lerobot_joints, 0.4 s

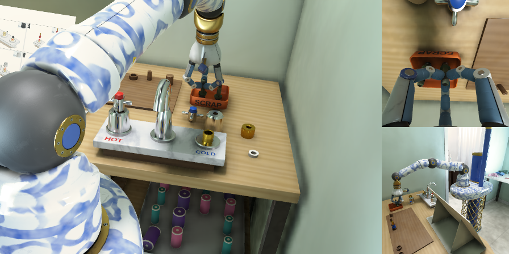R joints 19 69 14 43 -14 60 -68, 721 -161 901, 15 -3 -99, 50 86 5, 6, tips 0 -11 131, 10 5 132, -10 6 132. Torso joints 582. Base. Camera -282 -191 1372, 85 4 -52, 11 -99 10
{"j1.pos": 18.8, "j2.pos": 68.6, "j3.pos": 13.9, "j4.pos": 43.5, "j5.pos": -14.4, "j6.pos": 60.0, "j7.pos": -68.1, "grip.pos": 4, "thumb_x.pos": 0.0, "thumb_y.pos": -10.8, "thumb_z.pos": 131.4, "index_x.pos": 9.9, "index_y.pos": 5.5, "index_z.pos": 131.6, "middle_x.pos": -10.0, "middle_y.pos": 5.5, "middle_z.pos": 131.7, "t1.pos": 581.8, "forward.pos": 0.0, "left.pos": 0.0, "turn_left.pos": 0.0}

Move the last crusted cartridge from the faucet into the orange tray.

{"j1.pos": 18.7, "j2.pos": 69.4, "j3.pos": 13.8, "j4.pos": 42.6, "j5.pos": -14.4, "j6.pos": 59.9, "j7.pos": -68.1, "grip.pos": 6, "thumb_x.pos": 0.0, "thumb_y.pos": -11.8, "thumb_z.pos": 131.4, "index_x.pos": 10.9, "index_y.pos": 6.5, "index_z.pos": 131.7, "middle_x.pos": -11.1, "middle_y.pos": 6.6, "middle_z.pos": 131.8, "t1.pos": 581.8, "forward.pos": 0.1, "left.pos": 0.1, "turn_left.pos": 0.0}
